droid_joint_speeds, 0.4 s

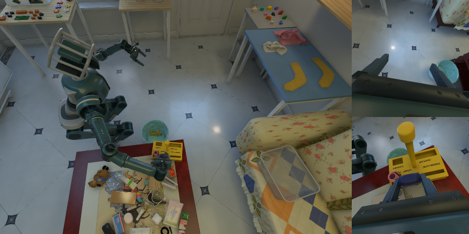R joints 104 84 -125 50 -32 88 -108, 384 -591 624, 29 64 -71, 91 -42 -1, 52. L joints 28 55 -9 123 63 -80 12, 492 277 711, 65 -29 -70, -41 -91 0, 110. Torso joints 65. Base. Camera 297 -952 1738, 21 48 -85, 93 -35 3

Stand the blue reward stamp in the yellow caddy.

[-0.10, 0.01, -0.01, 0.25, 0.05, -0.26, 0.03, 0.66, 0.00, 0.00, 0.00, 0.00, 0.00, 0.00, 0.00, 0.00, 0.000, 0.000, 0.000, 0.000]
